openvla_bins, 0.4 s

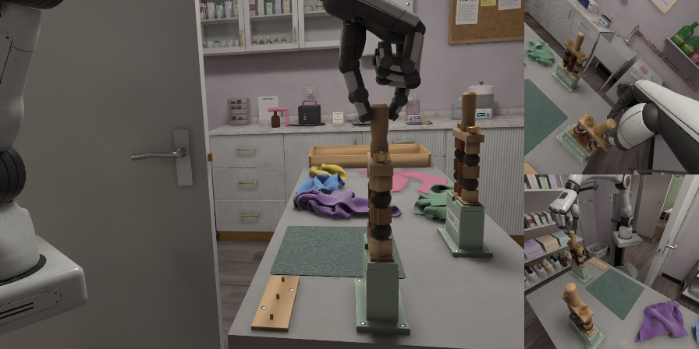R 184 -104 695, 4 98 20, 100 -5 3, 10, tips 15 44 177, 23 87 178, 9 63 99, -14 59 88, -31 58 79. Base. Camera 1187, -5 -98 -20

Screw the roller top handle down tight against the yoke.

128 128 128 128 128 128 23 117 129 128 138 128 128 128 128 128 128 128 128 128 128 128 128 128 128
